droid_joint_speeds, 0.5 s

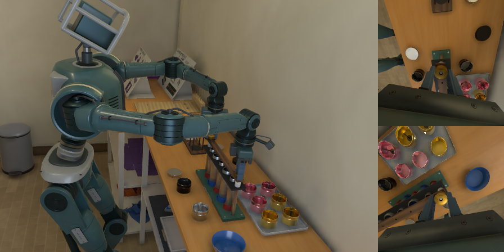R joints 98 30 -103 65 -80 84 -143, 589 -222 193, 1 0 -100, -8 -100 0, 29. L joints 94 19 -94 77 95 -89 142, 524 69 194, -1 1 -100, 99 -10 -1, 29. Torso joints 434. Base. Camera 289 -1233 830, 9 90 -41, 99 -6 9

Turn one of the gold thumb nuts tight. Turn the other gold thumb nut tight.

[0.02, -0.01, -0.04, -0.01, 0.03, -0.01, 0.59, 1.00, -0.02, 0.00, 0.03, 0.00, -0.03, -0.02, -0.60, 1.00, -0.001, 0.000, 0.000, 0.000]
